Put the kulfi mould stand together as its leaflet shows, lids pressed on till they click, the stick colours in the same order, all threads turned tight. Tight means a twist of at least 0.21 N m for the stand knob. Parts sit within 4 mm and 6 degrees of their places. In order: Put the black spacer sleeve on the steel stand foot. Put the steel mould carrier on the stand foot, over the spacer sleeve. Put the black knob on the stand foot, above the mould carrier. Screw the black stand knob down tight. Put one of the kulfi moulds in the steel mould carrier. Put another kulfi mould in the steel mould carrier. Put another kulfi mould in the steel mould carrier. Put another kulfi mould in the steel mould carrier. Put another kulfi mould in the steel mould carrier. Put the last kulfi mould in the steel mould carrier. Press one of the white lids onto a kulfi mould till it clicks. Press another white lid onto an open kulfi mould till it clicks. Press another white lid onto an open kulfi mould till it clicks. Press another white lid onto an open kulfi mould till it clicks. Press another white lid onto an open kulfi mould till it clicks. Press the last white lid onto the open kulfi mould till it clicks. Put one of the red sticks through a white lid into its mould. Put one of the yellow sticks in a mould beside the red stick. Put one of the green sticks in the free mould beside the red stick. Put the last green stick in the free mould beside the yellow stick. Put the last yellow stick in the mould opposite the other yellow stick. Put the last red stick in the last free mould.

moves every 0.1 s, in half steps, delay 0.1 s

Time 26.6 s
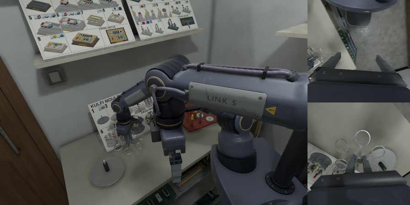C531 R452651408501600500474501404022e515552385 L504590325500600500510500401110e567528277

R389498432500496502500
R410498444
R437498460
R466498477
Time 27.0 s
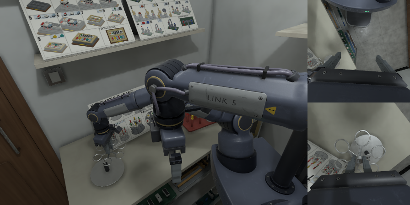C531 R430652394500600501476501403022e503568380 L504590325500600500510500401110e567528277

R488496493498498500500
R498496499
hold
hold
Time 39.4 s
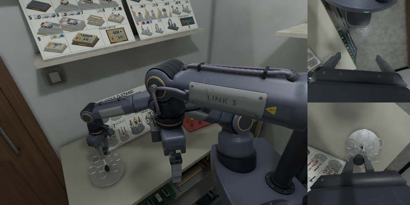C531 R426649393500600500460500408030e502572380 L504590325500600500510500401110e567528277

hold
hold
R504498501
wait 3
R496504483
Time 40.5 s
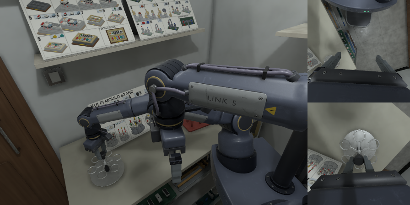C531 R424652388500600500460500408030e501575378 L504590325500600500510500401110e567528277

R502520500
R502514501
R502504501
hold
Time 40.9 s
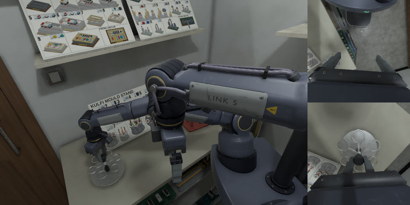C531 R424655388500600500460500408030e500577378 L504590325500600500510500401110e567528277

hold
R502504500500546500500
R502504501500594500500
R502504500500618500500e497514480
R502504500500620500500
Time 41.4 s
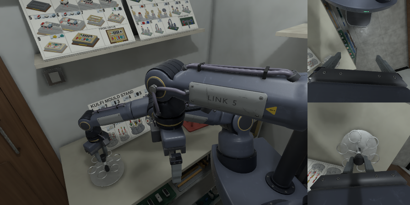C531 R424655388500600500435500424030e500577377 L504590325500600500510500401110e567528277

R502504500500618500500
R502504500500620500500
R502504500500620500500
R502504500500620502500
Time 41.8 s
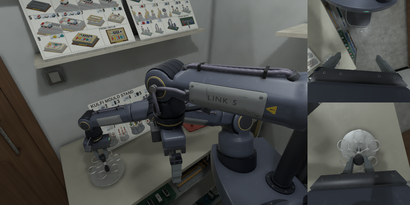C531 R424655388500600500400500498030e500579374 L504590325500600500510500401110e567528277

R502504500500620502500e496514484
R502504500500622500500
R502504500500618502500
R500504500500614502500
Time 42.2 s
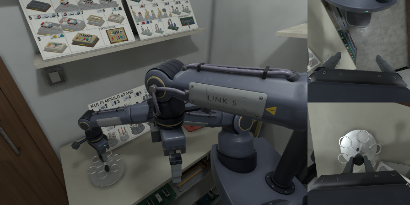C531 R424655388500600500431500573030e499581372 L504590325500600500510500401110e567528277

R500504500500584500500
R500504500500550502500
R500504500500520502500
hold
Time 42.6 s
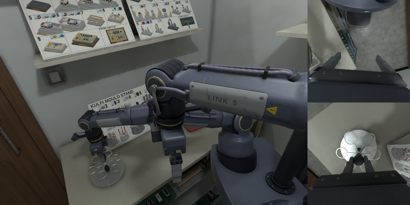C531 R425655388500600500484500599030e499582370 L504590325500600500510500401110e567528277

hold
R500504500500500500511
R500502500
hold
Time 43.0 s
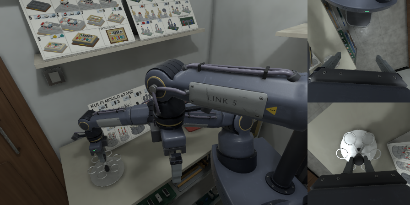C531 R425655388500600500486500599030e499582370 L504590325500600500510500401110e567528277

hold
hold
R502498501500494502500
R504496501500458502500e498500499
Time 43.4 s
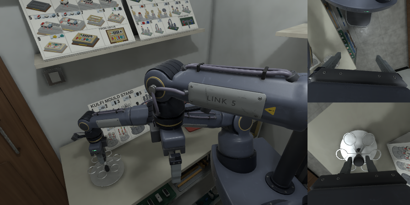C531 R424656388500600500486500599041e499582370 L504590325500600500510500401110e567528277

R504496499500416500500
R504498499500394500500
R502498500500390500500
R502498501500388500500
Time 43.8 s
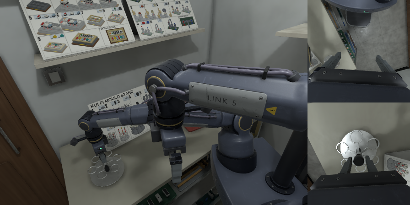C531 R424656388500600500443500582041e500581371 L504590325500600500510500401110e567528277

R502496500500388500500
R502496501500390500500e498498509
R502498500500388500500
R502498500500388500500
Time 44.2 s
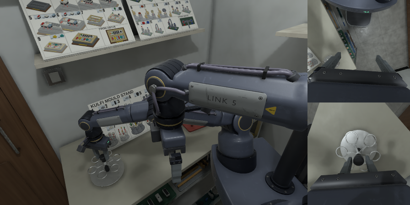C531 R424656388500600500401500517041e500579373 L504590325500600500510500401110e567528277

R502498500500388500500
R502496501500388500500
R502498501500388500500
R504498499500390500500
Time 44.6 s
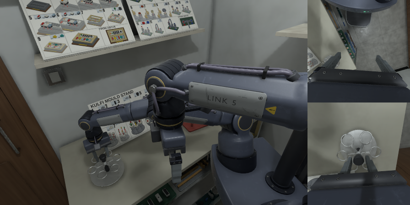C531 R424655388500600500419500442041e500577376 L504590325500600500510500401110e567528277

R504498499502388500500
R504496499502386500500e500500508
R502498500500388500500
R502498500500388500500
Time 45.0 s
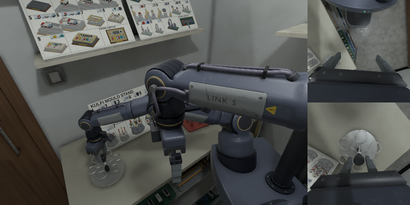C531 R424655388500600500483500401041e500576379 L504590325500600500510500401110e567528277

R502498501500390500500
R504496499500388500500
R502496500500390500500
R502498500500388500500e498502511
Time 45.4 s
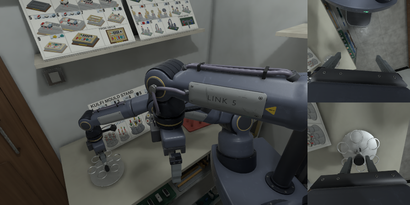C531 R424655388500600500558500418041e500575382 L504590325500600500510500401110e567528277

R502498500500388500500
R503498497500388500500
R502498500500388500500
R502498501500388500500
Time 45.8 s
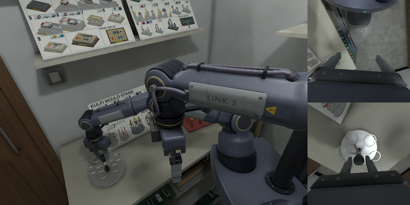C531 R424655388500600500599500484041e500575385 L504590325500600500510500401110e567528277

R502496501500388500500
R502496500500390502500
R502498500500390502500
R504498499500390500500e498504509
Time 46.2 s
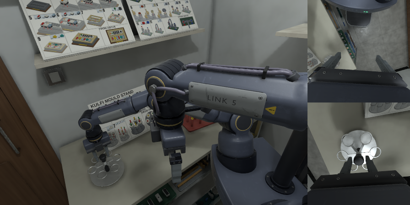C531 R424655388500600500581500559041e500574389 L504590325500600500510500401110e567528277

R504498499500396500460
R502498500500430500500
R502500500
hold
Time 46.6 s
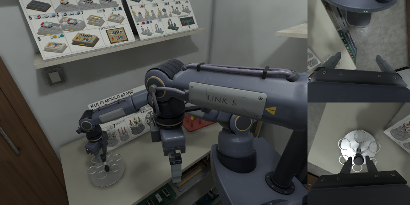C531 R424655388500600500527500596041e500574391 L504590325500600500510500401110e567528277

hold
hold
R502498501500508500500
R502498501500546500500
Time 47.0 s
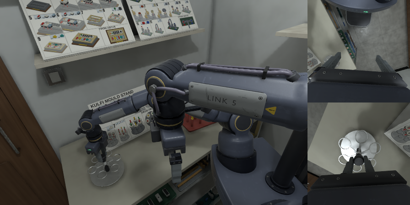C531 R424655388500600500525500597031e500574391 L504590325500600500510500401110e567528277

R502498501500590500500
R502500500500614500500
R502500500500618500500
R502500500500616500500
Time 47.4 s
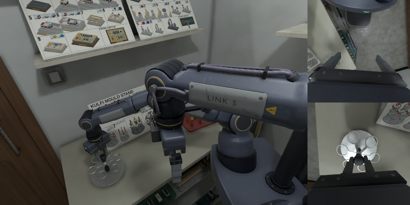C531 R424655388500600500570500571031e500574389 L504590325500600500510500401110e567528277

R502500500500618500500e499506478
R502500500500618500500
R502500500500618500500
R502500500500620500500
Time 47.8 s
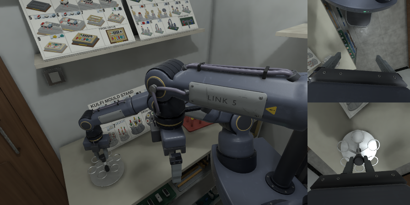C531 R424655388500600500600500497031e500575385 L504590325500600500510500401110e567528277

R502500500500616500500
R502500500500618500500
R502500500500620500500
R500500500500618500500e499512480
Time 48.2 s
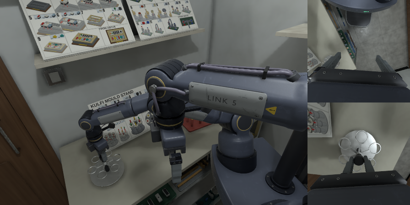C531 R425655388500600500564500423031e500575382 L504590325500600500510500401110e567528277

R500500500500618500500
R500500500500620502500
R500500500500620502500
R500500502500618500500
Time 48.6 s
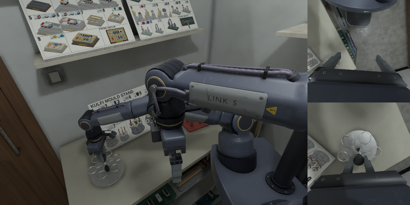C531 R425655388500600500486500401031e500576379 L504590325500600500510500401110e567528277

R500500502500620502500
R500500502500620502500
R500500502500618500500e498516482
R500500502500618502500
